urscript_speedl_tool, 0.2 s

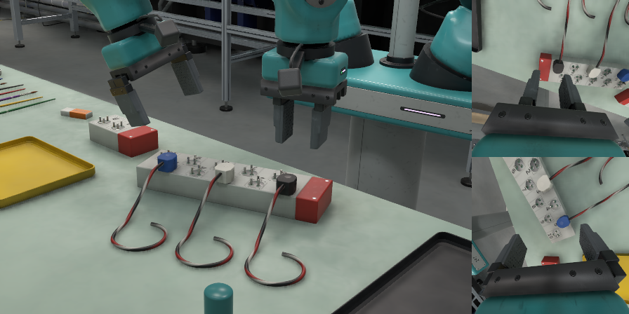R -99 270 857, 38 92 -6, -67 23 -71, 94. L 86 276 748, 0 100 0, -90 0 44, 36. Camera 403, 0 38 92, 100 -1 0

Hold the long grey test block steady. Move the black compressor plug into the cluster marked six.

speedl(in_tool([0.095, -0.025, 0.060, 0.25, 0.07, -0.71]), a=5) # right
rq_move(0) # right
speedl(in_tool([-0.037, 0.046, 0.055, 0.00, -0.01, -0.08]), a=5) # left
rq_move(158) # left
